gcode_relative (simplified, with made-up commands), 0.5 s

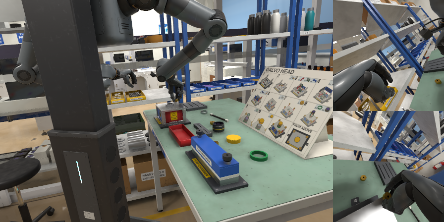R 459 -197 107, -1 0 -100, 92 -39 -1, 18, tips 17 30 123, 25 64 124, 6 64 124, -13 42 59. L 436 56 207, 56 -12 -82, -81 14 -57, 12, tips 16 -32 123, 25 -61 124, 6 -61 125, -13 -40 67. Base. Camera -687 -522 377, 91 31 -28, 30 -95 -8

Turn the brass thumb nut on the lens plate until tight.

T1 G91 G1 X0.0 Y0.2 Z-0.7 A0.0 B0.0 C8.6 S22.0
T1 M100 (thumb) -1.6 -16.8 4.3
T1 M100 (index) 1.0 8.0 2.1
T1 M100 (middle) 0.0 9.7 3.2
